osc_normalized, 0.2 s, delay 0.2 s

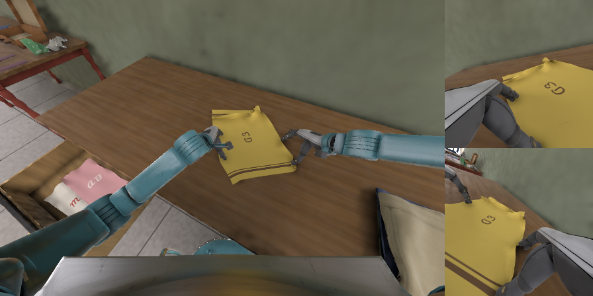R 486 -259 816, 1 32 -95, 99 13 5, 96, tips 17 -6 123, 21 104 125, 4 106 125. L 511 1 815, 11 -40 -91, -99 -14 -6, 96, tips 16 9 123, 21 -104 125, 4 -106 125. Base. Head 0 55. Camera 165 0 1289, 57 0 -82, 0 -100 0

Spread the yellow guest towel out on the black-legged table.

[0.004, -0.027, 0.002, 0.004, -0.003, 0.011, -1.00, 0.000, 0.000, 0.000, 0.000, 0.000, 0.000, 0.000, 0.000, 0.000, 0.000, 0.000, 0.000, 0.000, 0.000, 0.000, -1.00, 0.000, 0.000, 0.000, 0.000, 0.000, 0.000, 0.000, 0.000, 0.000, 0.000, 0.000, 0.000, 0.000, 0.000]
